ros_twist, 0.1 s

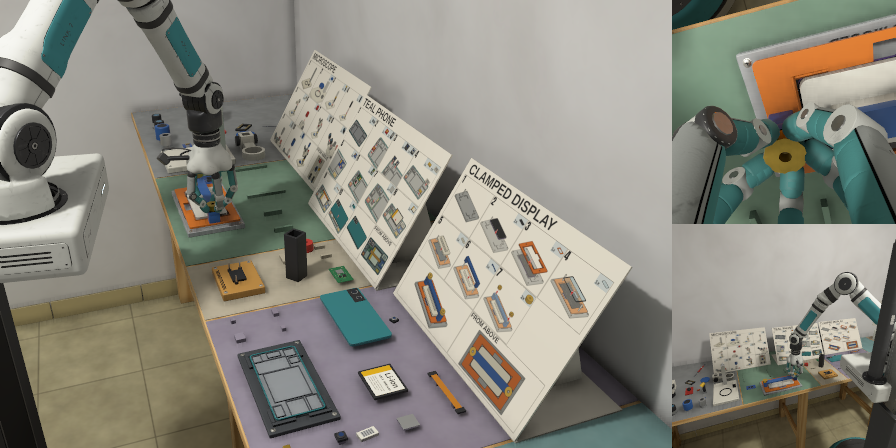R 347 421 62, 0 0 -100, 84 54 0, 22, tips 0 -19 146, 17 -11 145, 16 11 145, -5 17 145, -18 1 145. Base. Camera 369 -1043 747, 16 88 -46, 98 -18 -1

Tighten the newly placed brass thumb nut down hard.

twist: {linear: {x: 0.000, y: 0.000, z: 0.000}, angular: {x: 0.00, y: 0.00, z: 0.00}}
gripper: {position: 0.007}
thumb: {thumb_x: 0.000, thumb_y: -0.042, thumb_z: 0.040}
index: {index_x: 0.037, index_y: -0.035, index_z: 0.060}
middle: {middle_x: 0.048, middle_y: 0.031, middle_z: 0.059}
ring: {ring_x: -0.011, ring_y: 0.047, ring_z: 0.050}
little: {little_x: -0.040, little_y: 0.016, little_z: 0.061}
cmd_vel: {linear: {x: 0.000, y: 0.000}, angular: {z: 0.00}}
